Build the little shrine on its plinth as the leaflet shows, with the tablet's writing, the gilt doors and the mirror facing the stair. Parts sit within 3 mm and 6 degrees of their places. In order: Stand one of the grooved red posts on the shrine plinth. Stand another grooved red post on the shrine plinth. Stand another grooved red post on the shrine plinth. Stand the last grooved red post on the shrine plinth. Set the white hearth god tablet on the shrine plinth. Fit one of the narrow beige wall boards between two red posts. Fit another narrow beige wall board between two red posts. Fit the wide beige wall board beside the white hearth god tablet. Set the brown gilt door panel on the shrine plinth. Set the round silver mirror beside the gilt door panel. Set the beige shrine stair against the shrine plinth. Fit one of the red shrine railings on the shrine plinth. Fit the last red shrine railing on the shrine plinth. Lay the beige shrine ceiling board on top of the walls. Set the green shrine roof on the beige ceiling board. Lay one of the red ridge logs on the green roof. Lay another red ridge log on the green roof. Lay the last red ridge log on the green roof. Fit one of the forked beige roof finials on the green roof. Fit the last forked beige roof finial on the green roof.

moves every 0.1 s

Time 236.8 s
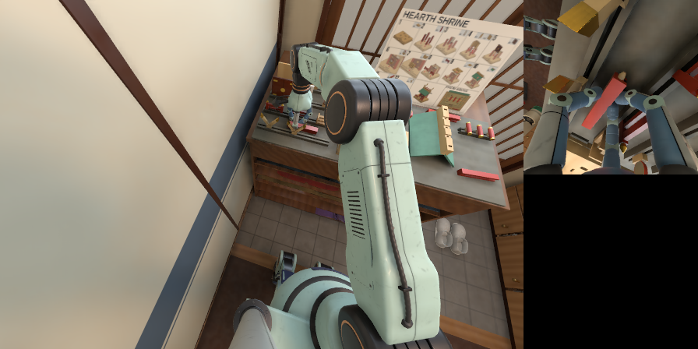C565 R537652378506598484530514594016t500478646i509510643m491509642e544560307

Ri498490497m502492498
Rt500513495i499490498
R500496500
R500490501i499489497m501491498
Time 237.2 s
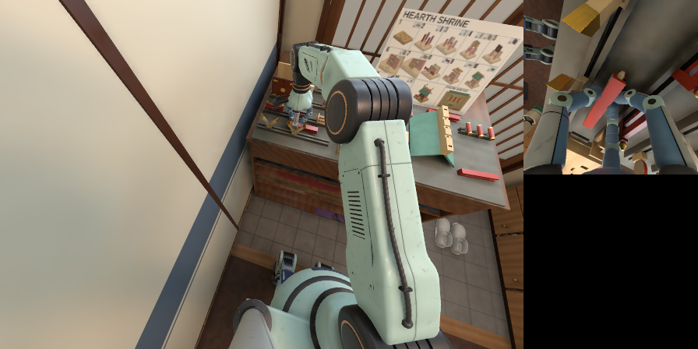C565 R537651378506598484530514594016t500478646i509509643m491509643e544560307

R502479500502501500500
R505468499504503500500i501489497m499491498
R512464495509508501500t500513494i502490498m499492499
R521468490516514502500i503490499m498492499
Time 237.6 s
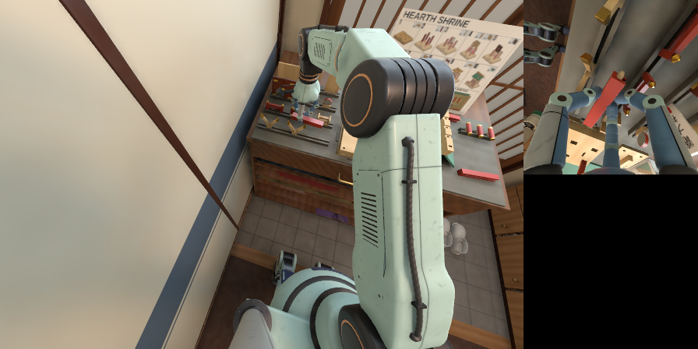C565 R541638377504600494538504592016t500477646i510508643m490508643e546548302

R527475486522518504500i503490499m497492499
R527482484523519504500i503491499m497492499
R526488485522519505500
R526492486522518506500
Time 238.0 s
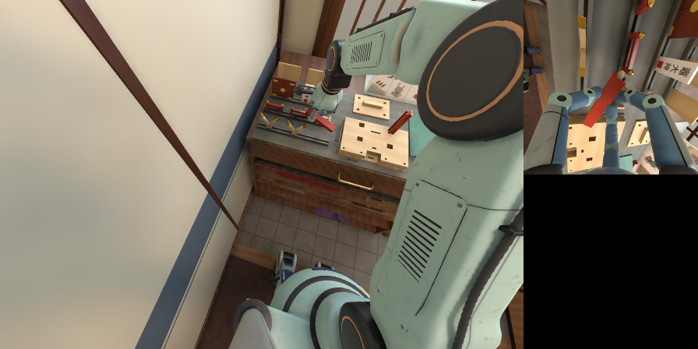C565 R552631372500596527564479574017t500477646i510508644m489508644e554525284

R527494486522518506500
R526494486522518506500t500514494i502490499m498491499
R525495487523519508500
R526495487523518508500
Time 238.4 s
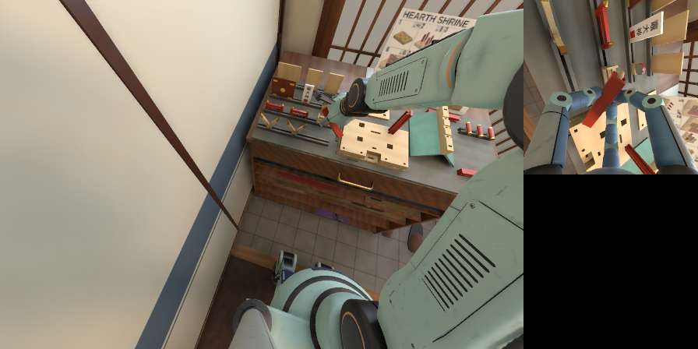C565 R564628367503582558584467543017t500477646i511508644m489508644e558515271

R528495487523517508500
R528495487523517509500i503491498m497492499
R527495487523516510500t500513494i503492498m497493499
R528496487524516510500t500512495i503493499m496493500
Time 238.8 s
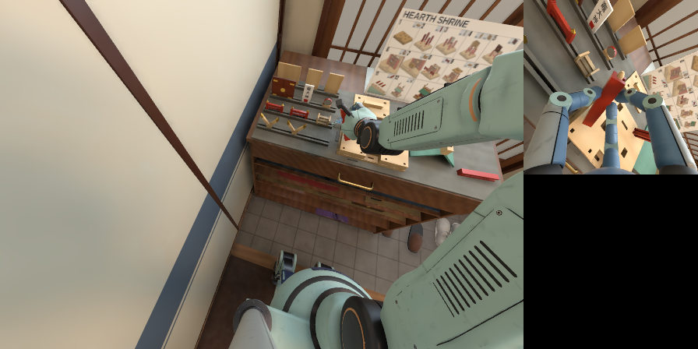C565 R576625362510559580595471509017t500477646i511508644m489508644e562513267

R528497488524515510500
R529497488525515511500t500515493i501491498m499492498
R529498488526514511500i501490498m500491498
R529499489526512510500
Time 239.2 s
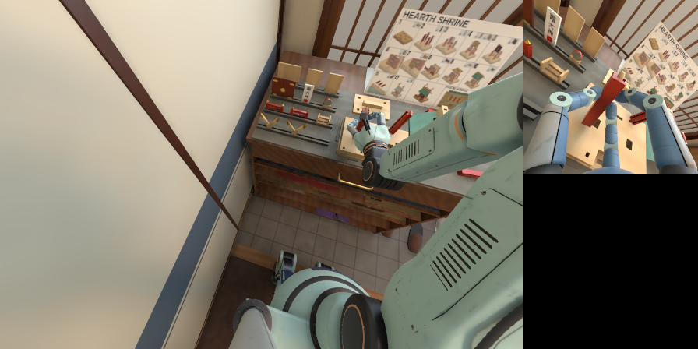C565 R589623356521529593598489481018t500477646i511508644m488508644e568519274

R524501491522509508500
R516506494515506504500
R508507498508503501500
hold
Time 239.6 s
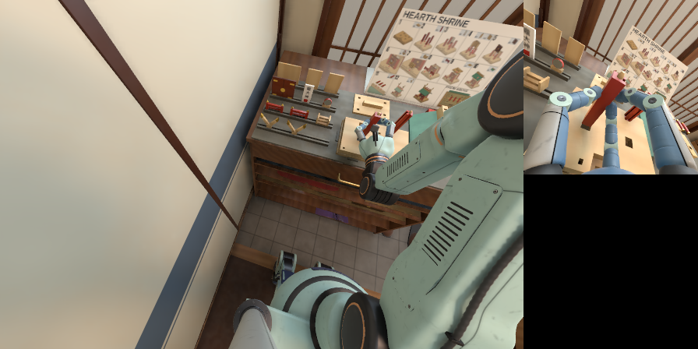C565 R595624354527512596596500473018t500477646i511508644m488508644e575529284

hold
hold
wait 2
R501502500499499501500
R502503500498498502500
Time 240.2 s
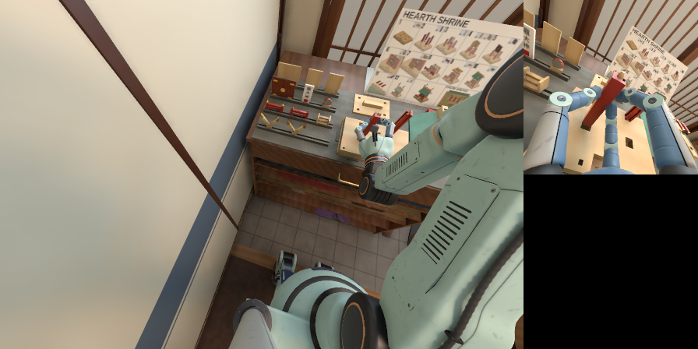C565 R595625354526513596596500473018t500477646i511508644m488508644e575530285

R503503500497497502500
R503504500497497501500
R502505500
R501507500
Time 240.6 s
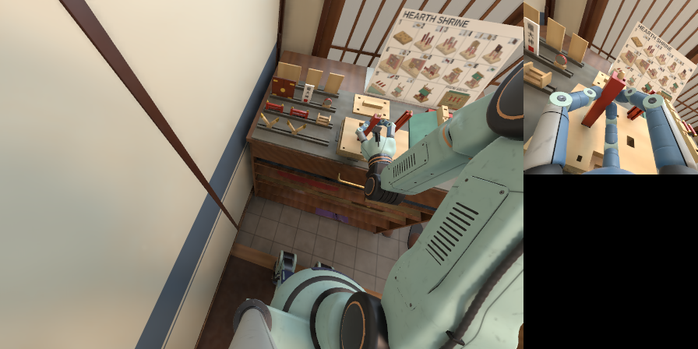C565 R596627354523516596597501477018t500477646i511508644m488508644e577530284

R500508500
R500509500
R500510500
R500510500
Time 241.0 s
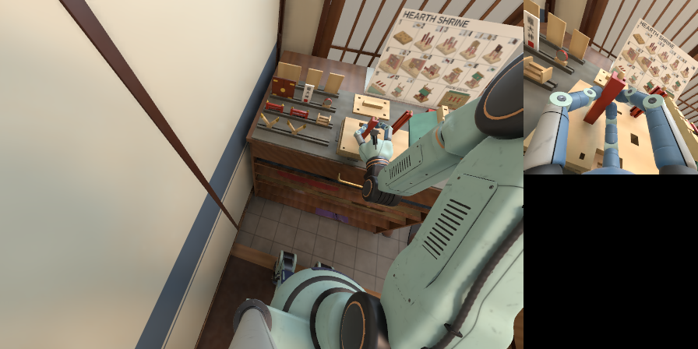C565 R596631354523516596597501477018t500477646i511508644m488508644e578533287

hold
R500502500
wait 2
Rt500508497i499496499m500497499
Rt500501500i499500500m500500501
R500501500t500498500i502501500m498501500
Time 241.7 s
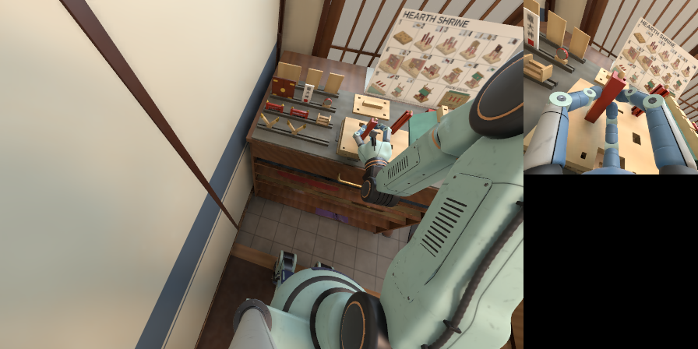C565 R596632354523516596597501477018t500477646i512508644m489508644e579534288

Rt500496500i504502500m495501500
Rt500492500i511505501m487505501
Rt500491500i512506502m485507502
Rt500496500i510504502m489505502
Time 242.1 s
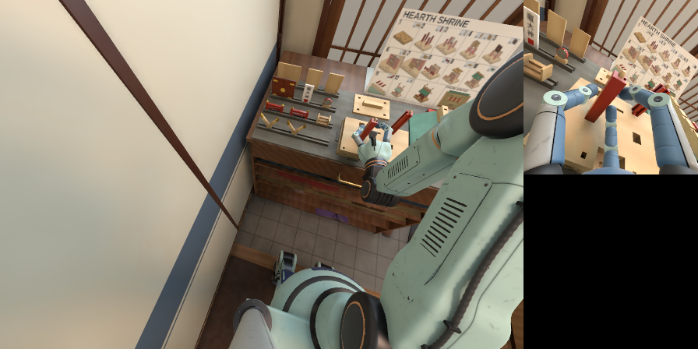C565 R596632354523516596597501477037t500469647i520513645m479513645e579534288

Rt500501500
R499500500
hold
Ri501501500
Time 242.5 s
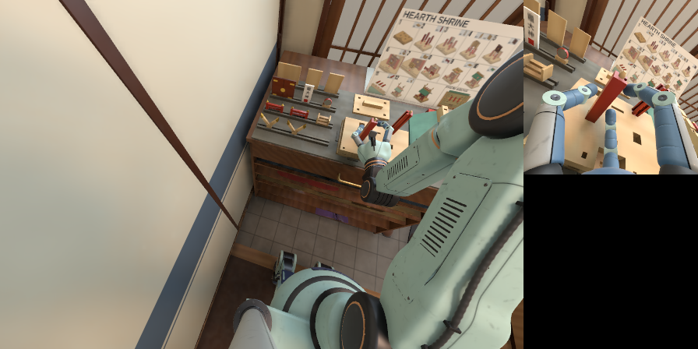C565 R596632354523516596597501477043t500470647i525514646m474515646e579534288

R500499500
R499495500
R499488500
R500478500
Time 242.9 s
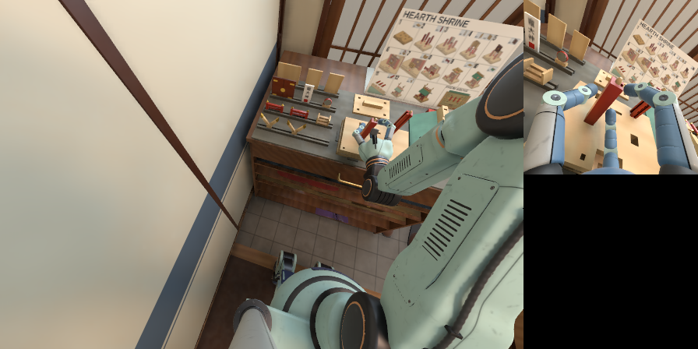C565 R596628354523517596597501477044t500470647i526515647m474515646e578532286

R500467500
R500461499
R500459499
R508472492495503503500
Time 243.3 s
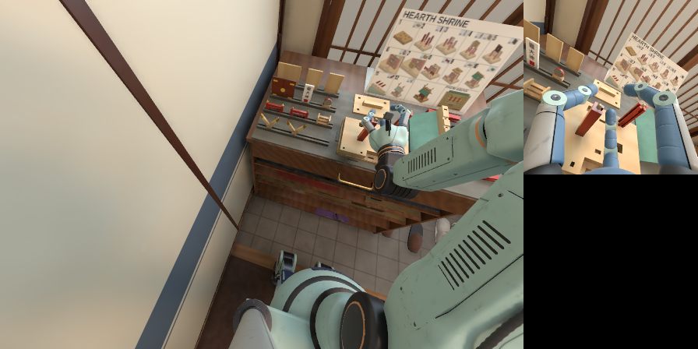C565 R596612354523517596597501476044t500470647i526515647m474515646e572519273

R521495480487509509500
R530511470481514513500
R532515465480517514500
R531516464481518515500
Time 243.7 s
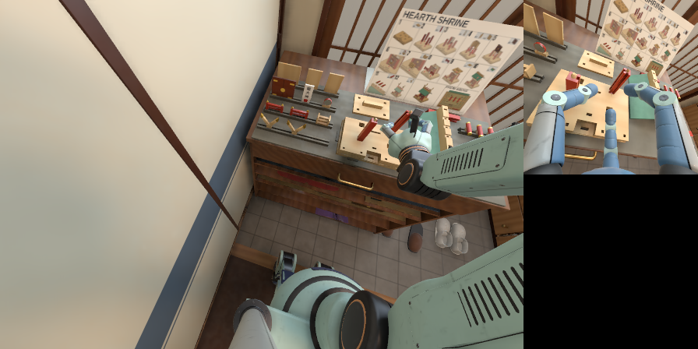C565 R608616342534543584590509458044t500470647i526515647m474515646e569509258

R530516466481518516500
R531516468482519517500
R530515468484520517500
R530515469485520517500
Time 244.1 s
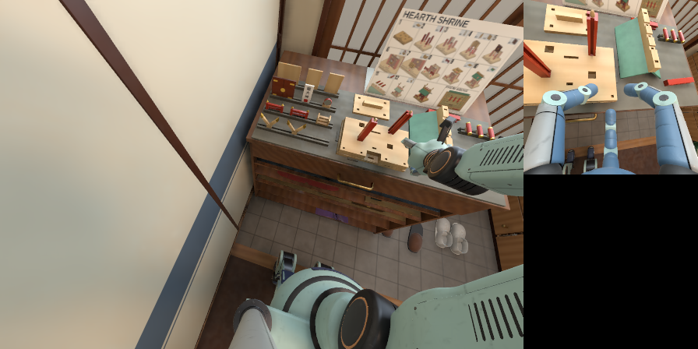C565 R623624325539573555569517429044t500470647i526515647m474515646e568506250

R531515470485521518500
R531515471486521518500
R531515471488521519500
R532515470489521519500
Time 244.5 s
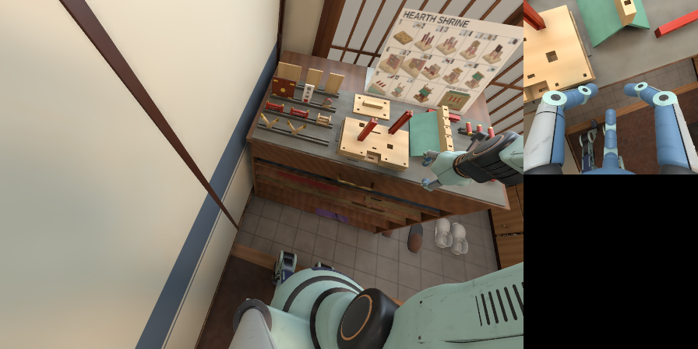C565 R635631312529591529539517409044t500470647i526515647m474515646e574508252

R530514471489521519500
R529514472489520519500
R528514473490520519500
R528515473491520520500
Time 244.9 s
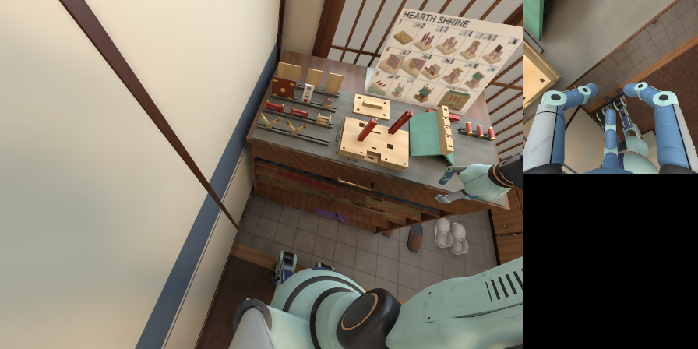C565 R647637299505599509505509400044t500470647i526515647m474515646e588515257

R528514473493520520500
R524513476494517518500
R517509483496512513500
R510505490498507507500
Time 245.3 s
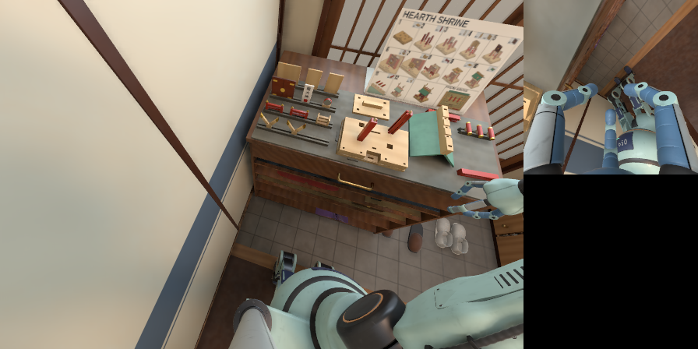C565 R656642290483598503482500402044t500470647i526515647m474515646e604525258

hold
hold
hold
hold
hold
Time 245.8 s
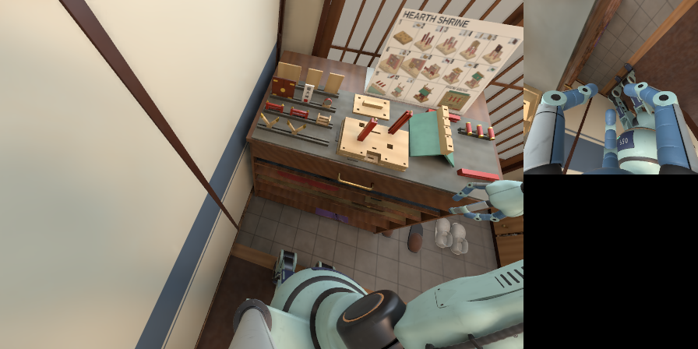C565 R656643289482598503480499402044t500470647i526515647m474515646e606526258

B504497500
B511491500
B518484500
B525478500
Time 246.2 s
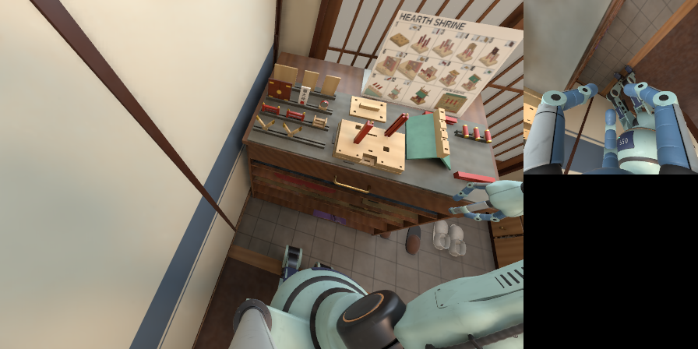C565 R656642289482598503480499402044t500470647i526515647m474515646e604526257

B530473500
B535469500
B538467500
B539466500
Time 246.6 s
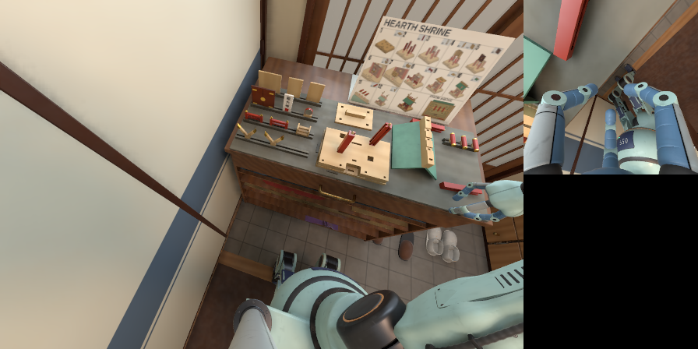C565 R656643289482598503481499402044t500470647i526515647m474515646e603526256

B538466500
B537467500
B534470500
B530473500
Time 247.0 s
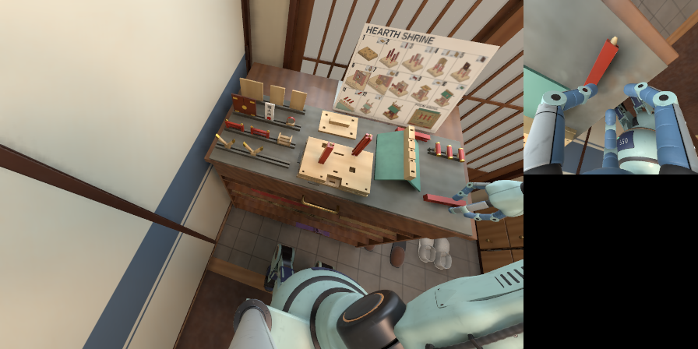C565 R656643289482598503481499402044t500470647i526515647m474515646e603526256

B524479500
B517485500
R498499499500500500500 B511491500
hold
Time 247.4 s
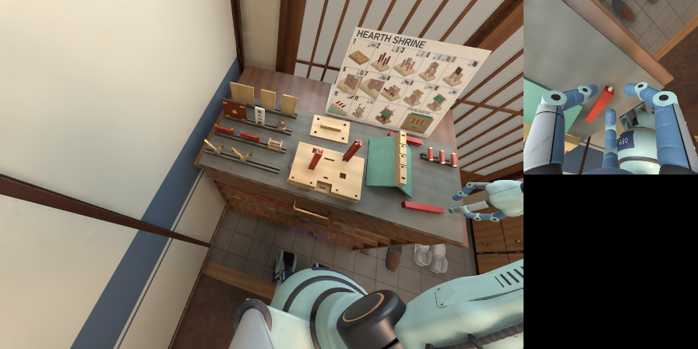C565 R656643289482598502481499402044t500470647i526515647m474515646e605527257

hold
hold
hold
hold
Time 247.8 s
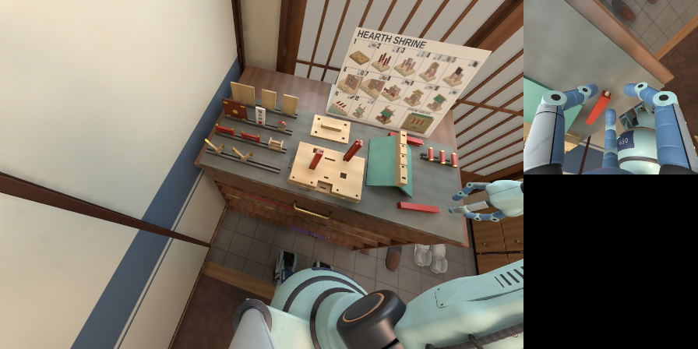C565 R656643289482598503481499402044t500470647i526515647m474515646e606527258

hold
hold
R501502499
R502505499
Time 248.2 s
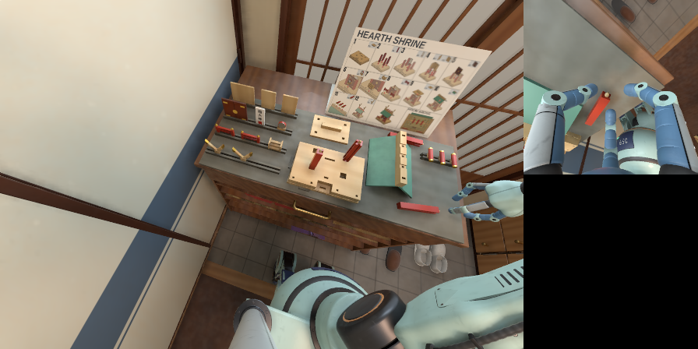C565 R656643289482598503481499402044t500470647i526515647m474515646e606527258

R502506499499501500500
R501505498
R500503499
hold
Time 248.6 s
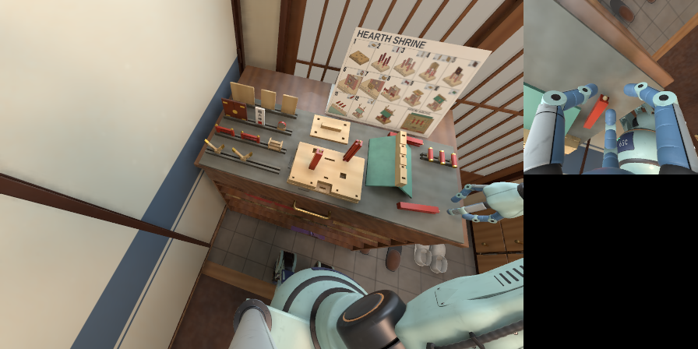C565 R657645289482598502480498402044t500470647i526515647m474515646e607528258

hold
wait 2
R494500500t500503499i497498499m502499499
R485500500501498500500t500508498i491494497m509495497
R474499500501497499500t500503499i497498499m503498499
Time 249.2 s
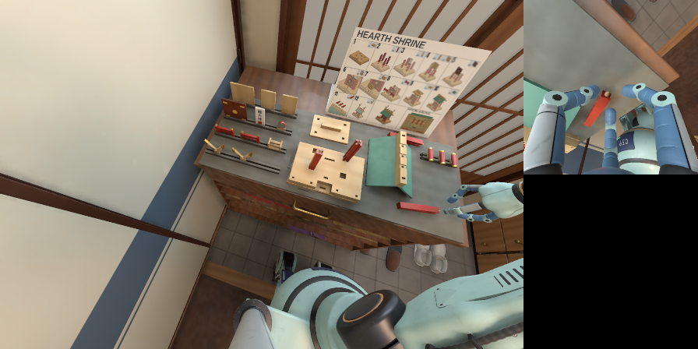C565 R652645289482598502481499402034t500475646i521512645m478513645e605527258

R467498500501496497500t500508498i491494497m510494497
R471500500501497498500t500498501i503502502m497502502
R480501500501498499500
R491502500
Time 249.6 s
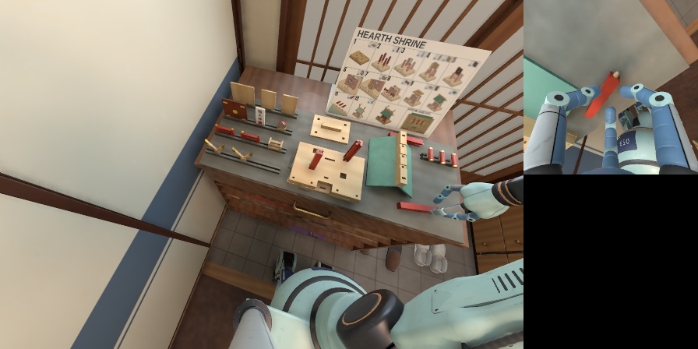C565 R642645289485599503485501401035t500474646i522513646m478513646e598521257

Rt500498501
hold
hold
hold
R500505500
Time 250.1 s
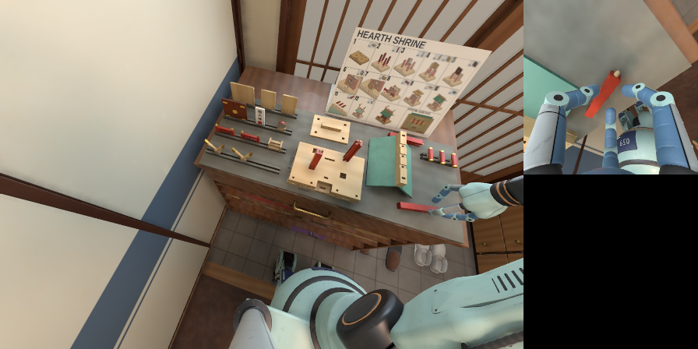C565 R642645289485599503485501401038t500473647i523514647m476514646e597521257

R500510500
R499513500
R499513500
R499510500
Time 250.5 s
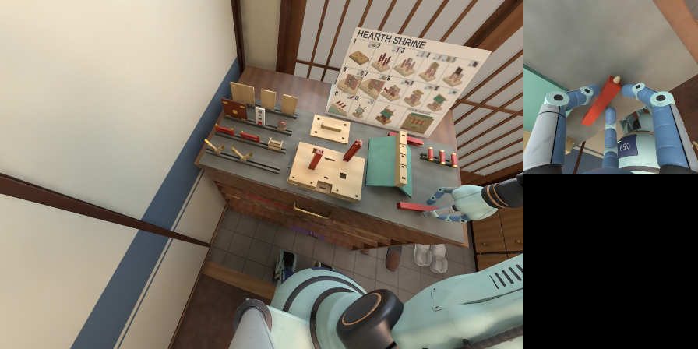C565 R641651289485599503485501401038t500473647i523514647m476514646e600523259

R499507500
R500504500
hold
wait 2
Rt500505500i496497500m504498500
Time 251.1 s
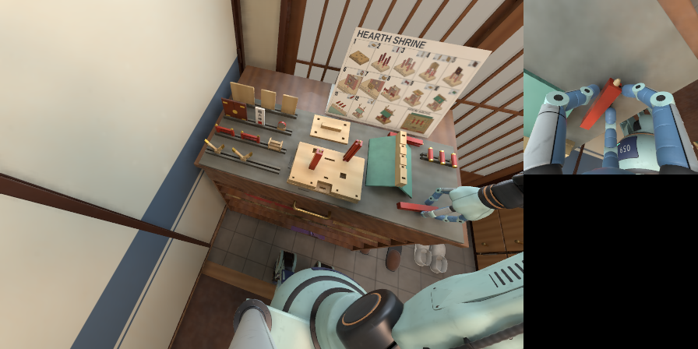C565 R641652289485599503485501401038t500473647i523514647m476514646e601524260

hold
Rt500506500i495497500m504498500
Rt500504500i496498500m504497500
Rt500505498i494497498m505497498
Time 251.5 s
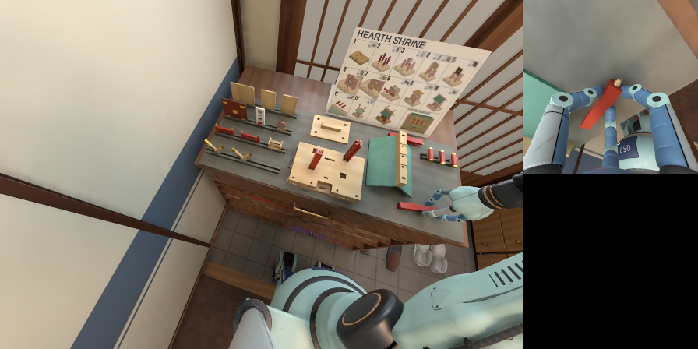C565 R641652289485599503485501401029t500478647i519511647m480512647e601524260

Rt500509495i489493494m511493494
Rt500512494i487491492m513492493
Ri490492494m510492495
Rt500513494i493491495m506493496
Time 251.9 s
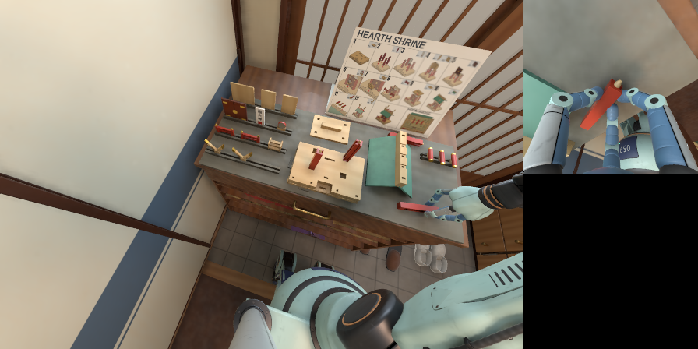C565 R641652289485599503485501401019t500479646i512510644m488510643e601524260

Ri495490496m503492497
Ri496490496
hold
Ri497489496m502491497
R500497500
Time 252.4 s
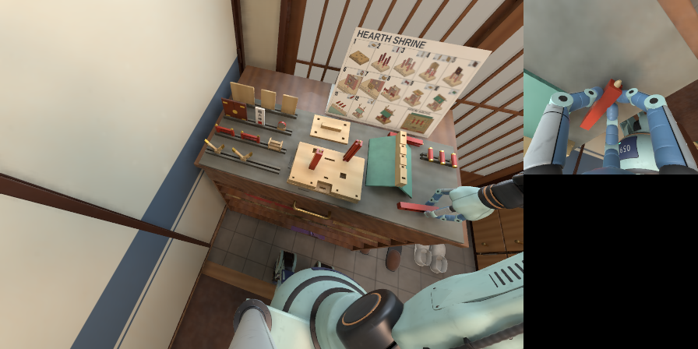C565 R641652289485599503485501401018t500479646i512510644m489510643e601524260

R500490500
R497484502501495502500i498488496m501491498
R491480504503487505500
R486481507505480508500
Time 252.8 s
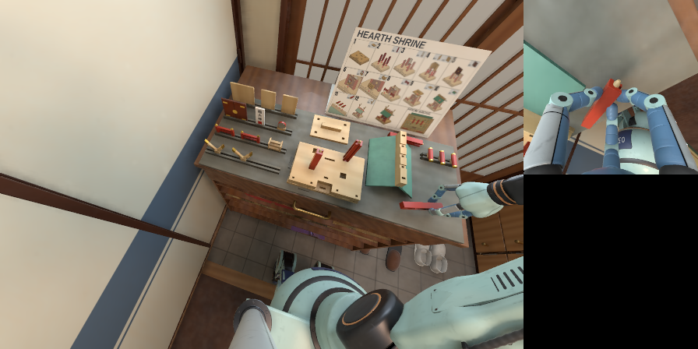C565 R638645290480598504498503400018t500479646i512509644m488509644e598521258

R483483509506476510500i498488497m500491498
R481484510508475511500
R481485509510476511500
R480485509511475511500i499488497m499491498
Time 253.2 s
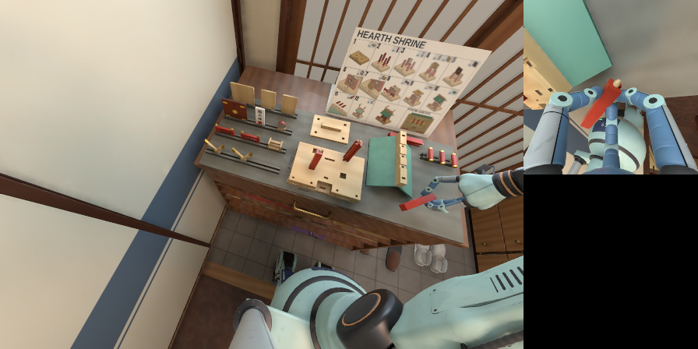C565 R631639294465594505529516406018t500478646i512509644m488509644e597521258

R480486509512475510500
R481486510514477510500
R481485510515478510500i500489497m498490498
R481486509516478510500
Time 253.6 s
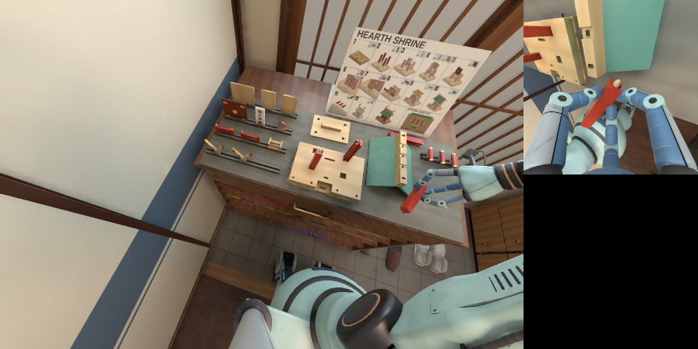C565 R620631299448585508559542431018t500478646i512509644m487508644e596520259

R481489508517478510500
R481492509518479509500
R481494509519480509500
R481495509520481508500
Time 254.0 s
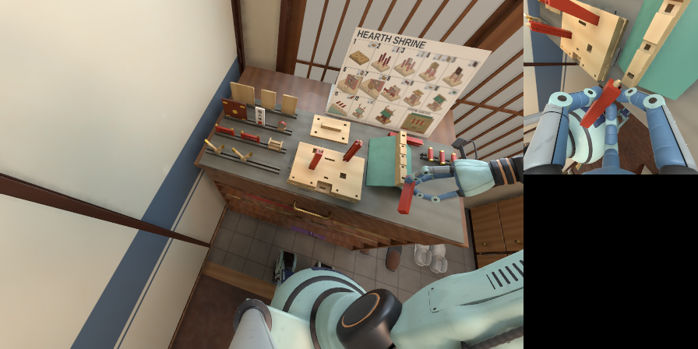C565 R612627302435575512568565467018t500478646i512509644m487508644e597522260

R482496509521482508500
R481497509522482508500
R480497509522483508500
R481496509523485507500
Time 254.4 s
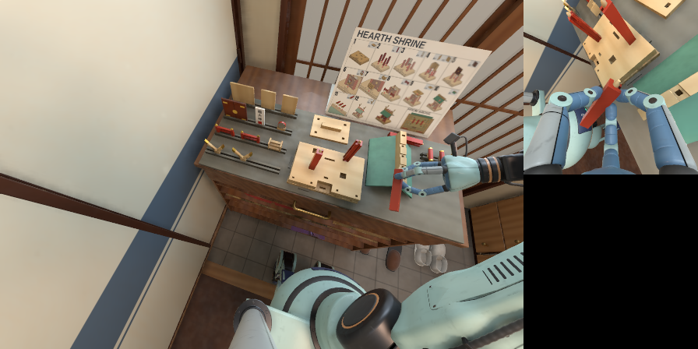C565 R603625307423562516564576509018t500478646i512509644m487508644e599524262

R481496508524486506500
R481497508525486506500t500515493
R481497509526487506500
R481497509526489505500
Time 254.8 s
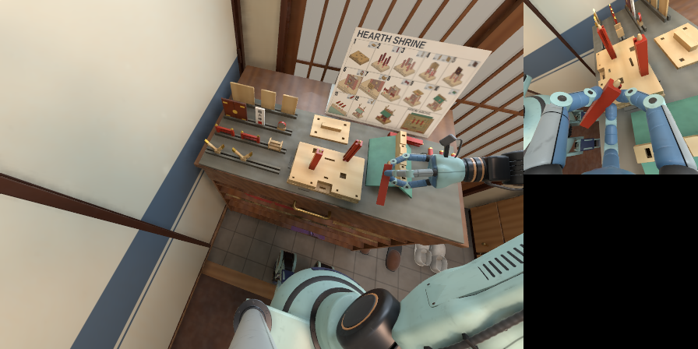C565 R594623311415548521552570550018t500478646i512509644m487508644e600526265

R481496508526489505500
R481496508527490504500
R481497509527492504500
R481497509528493504500
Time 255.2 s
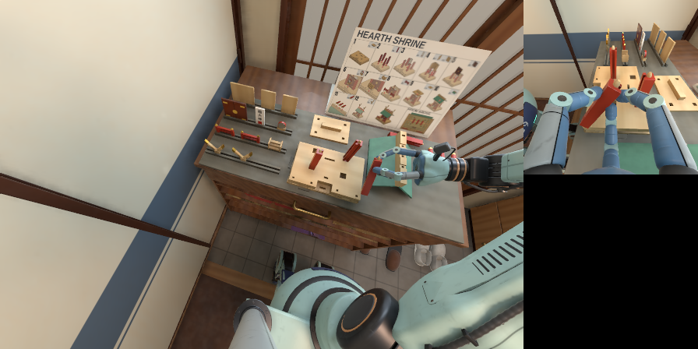C565 R585621315409534525539546580018t500478646i512509644m487508644e600529268

R482497509528494503500
R482497508528495503500
R481497508528496503500
R485499507523497502500
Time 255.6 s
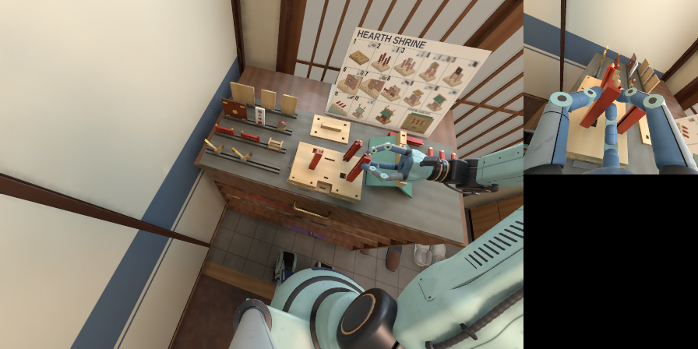C565 R578620318406520529532514594018t500478646i512509644m487508644e601532272

R490504504515499501500
R495506502507500500500
R499503501503500500500
R500500500
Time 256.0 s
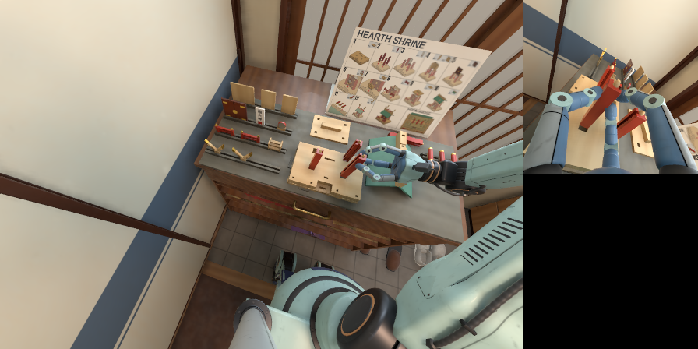C565 R575621319406515530531500595018t500478646i512509644m487508644e601535274

hold
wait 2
R500502501500498499500
R499503502500497497500
R499504502500497496500
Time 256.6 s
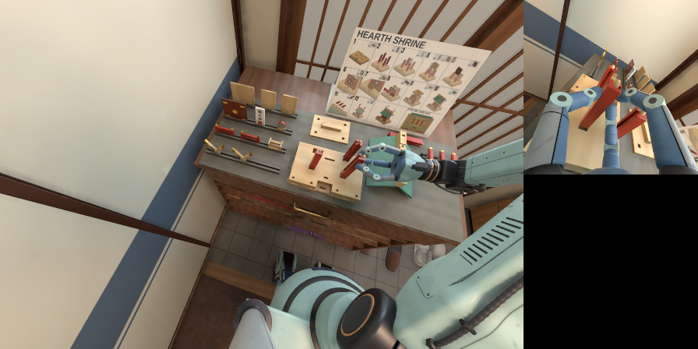C565 R575622319406517528529500596018t500478646i512509644m487508644e601535274

R499504501500497496500
R499505501
R499506501
R500509500
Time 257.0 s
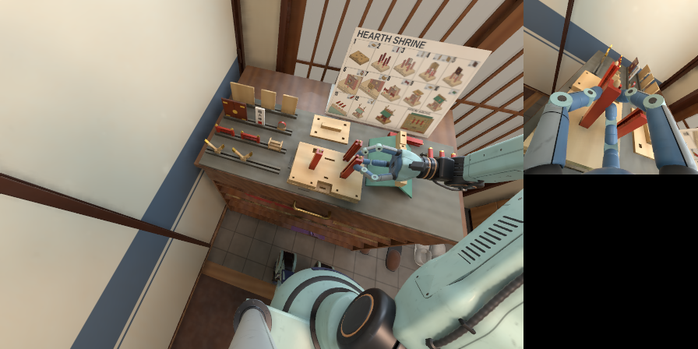C565 R575624320405520526526498597018t500478646i512509644m487508644e601535275

R500510500
R500510500
R500509500
R500506500
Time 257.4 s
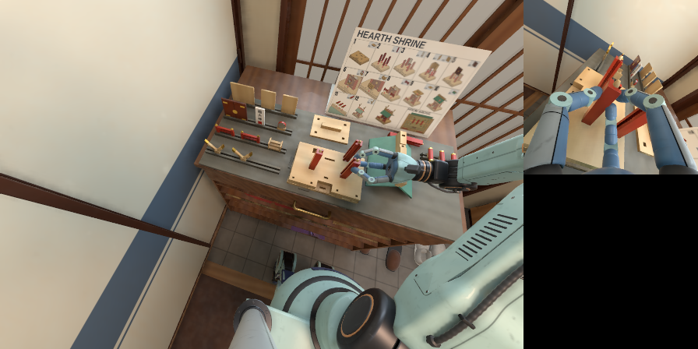C565 R575628320405520526526499597019t500478646i512509644m487508644e602539277

hold
hold
Rt500508497i499496499m500496500
R500500500t500499500i499500500m500499500
Rt500498500i502501500m498501500
